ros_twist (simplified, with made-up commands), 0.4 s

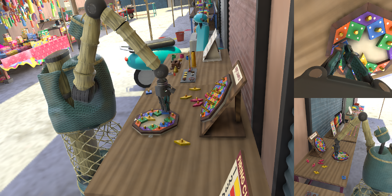R 573 -299 69, -1 0 -100, -82 -57 1, 6. Base. Camera 621 -1534 707, -11 91 -41, 99 5 -15

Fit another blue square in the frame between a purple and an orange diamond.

twist: {linear: {x: -0.001, y: -0.001, z: -0.018}, angular: {x: 0.00, y: 0.00, z: 0.00}}
gripper: {position: 0.000}
cmd_vel: {linear: {x: 0.000, y: 0.000}, angular: {z: 0.000}}
